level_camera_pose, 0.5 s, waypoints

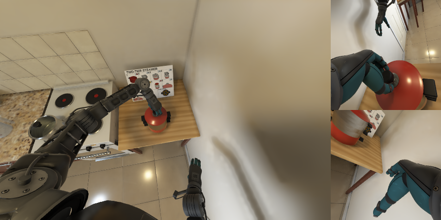R 165 763 -23, 20 98 8, 23 -13 96, 96, tips 15 -12 123, 21 106 124, 4 106 125, -13 107 122. L -72 699 343, 0 100 0, -71 0 70, 41, tips 16 -19 124, 24 -75 125, 7 -75 125, -10 -41 60. Base. Head 25 63. Camera 1751, 0 89 45, 100 0 0
R541691244520598508523487596096t500500500i500500500m500500500r500500500 L482675336500600500429500570041t500500500i500500500m500500500r500500500 B500500500 E500500

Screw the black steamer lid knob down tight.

L481674335500600501404500472042t500501500i500501500r500501505
